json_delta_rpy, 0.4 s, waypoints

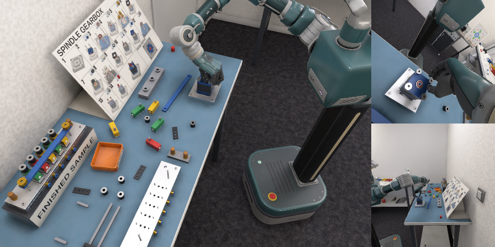R 475 -112 106, -1 1 -100, -91 41 1, 20, tips 15 29 124, 24 65 126, 6 64 125, -10 41 66, -21 39 60. Base. Camera 713 699 915, -11 -60 -79, -99 17 0

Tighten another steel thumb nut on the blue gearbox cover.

{"arm": {"position": {"x": -0.3, "y": 0.3, "z": 6.5}, "thumb": {"thumb_x": -0.4, "thumb_y": 0.5, "thumb_z": 0.1}, "index": {"index_x": 0.0, "index_y": -0.1, "index_z": 0.0}, "middle": {"middle_x": -0.3, "middle_y": 0.2, "middle_z": -0.2}, "ring": {"ring_x": 0.1, "ring_y": 0.0, "ring_z": -0.6}, "little": {"little_x": 0.1, "little_y": -0.2, "little_z": 0.2}}}
